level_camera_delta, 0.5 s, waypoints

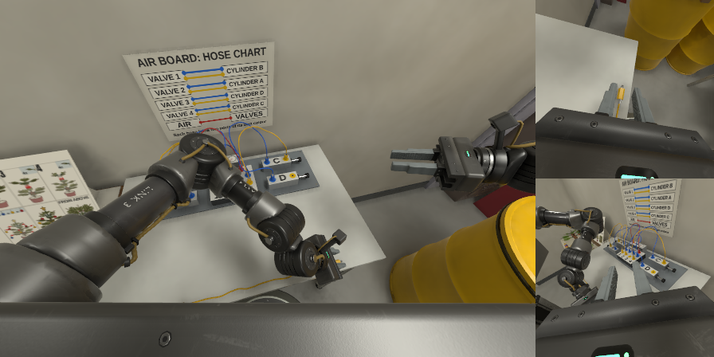R 286 305 283, -90 27 33, 34 0 94, 28. L 204 577 146, 69 71 17, 24 0 -97, 28. Base. Head 0 53. Camera 648, 0 80 61, 100 0 0

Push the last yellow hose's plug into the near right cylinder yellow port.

R500500500 L504555501500501500500 B500500500
